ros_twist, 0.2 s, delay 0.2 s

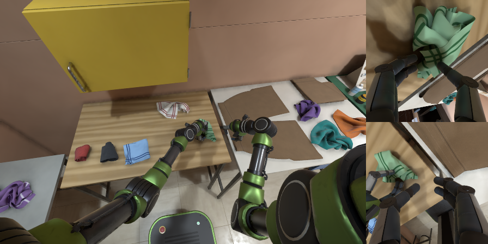R 504 -337 907, 25 4 -97, -59 -78 -19, 28, tips 0 -23 146, 12 22 147, -12 22 147. L 592 -221 815, 19 -45 -87, 71 -55 44, 39, tips 0 29 145, 12 -28 146, -12 -27 146. Base. Head -9 54. Camera 105 -13 1654, 57 -9 -82, -15 -99 0

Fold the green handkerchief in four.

right_twist: {linear: {x: 0.000, y: 0.000, z: 0.000}, angular: {x: 0.00, y: 0.00, z: 0.00}}
right_gripper: {position: 0.028}
right_thumb: {thumb_x: 0.000, thumb_y: 0.000, thumb_z: 0.000}
right_index: {index_x: 0.000, index_y: 0.000, index_z: 0.000}
right_middle: {middle_x: 0.000, middle_y: 0.000, middle_z: 0.000}
left_twist: {linear: {x: 0.001, y: 0.000, z: -0.003}, angular: {x: 0.00, y: 0.00, z: 0.00}}
left_gripper: {position: 0.040}
left_thumb: {thumb_x: 0.000, thumb_y: 0.000, thumb_z: 0.000}
left_index: {index_x: 0.000, index_y: 0.000, index_z: 0.000}
left_middle: {middle_x: 0.000, middle_y: 0.000, middle_z: 0.000}
cmd_vel: {linear: {x: 0.000, y: 0.000}, angular: {z: 0.00}}
head: {pan: 0.00, tilt: 0.00}
